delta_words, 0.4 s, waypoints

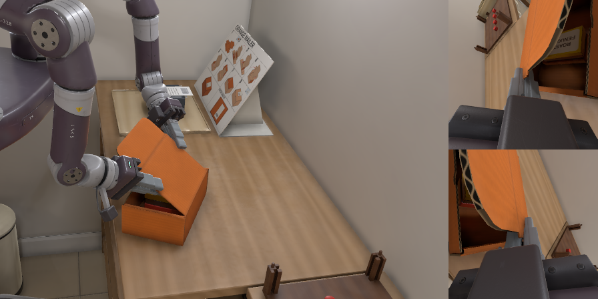R -89 651 952, 72 48 50, 61 -78 -13, 7. L -49 650 1144, 46 46 -76, -59 80 13, 4. Base. Camera 788, 5 49 87, 99 -11 0

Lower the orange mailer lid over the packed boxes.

R left 16 up 4 near 3 tipright 1 open 21 L up 1 near 1 tipaway 0 close 1 B500500500
